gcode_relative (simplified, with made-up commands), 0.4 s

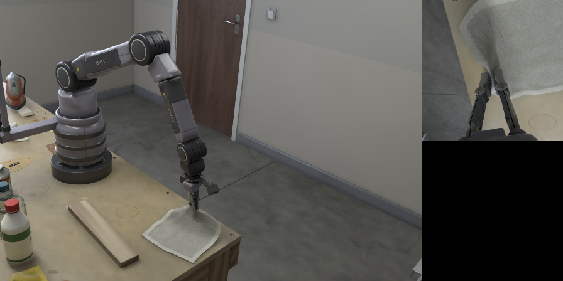R 478 73 67, -2 14 -99, 18 -97 -14, 4. Camera 1174 -655 782, -60 67 -44, 72 69 8

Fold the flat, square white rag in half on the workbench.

G91 G1 X8.9 Y-52.0 Z16.3 A14.7 B2.3 C0.5 S0.0
